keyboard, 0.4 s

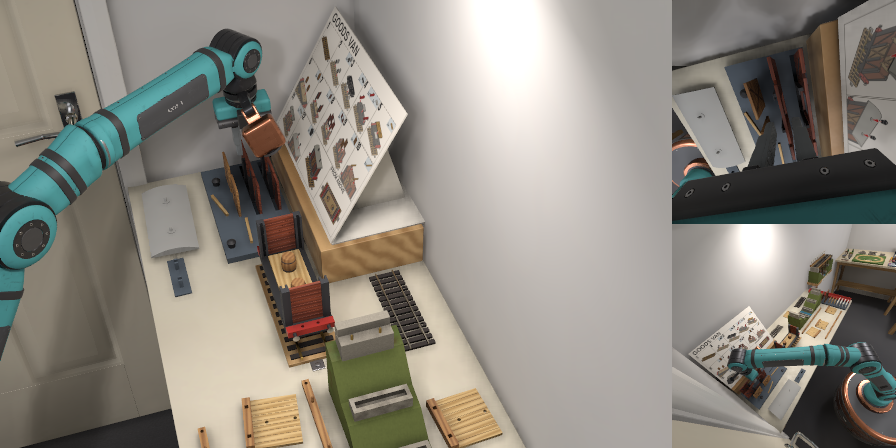R -231 1115 1523, 0 100 0, 96 0 29, 23. Base. Camera 1243, -3 66 75, 100 4 0

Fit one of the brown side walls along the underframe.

> a1 f28 s1
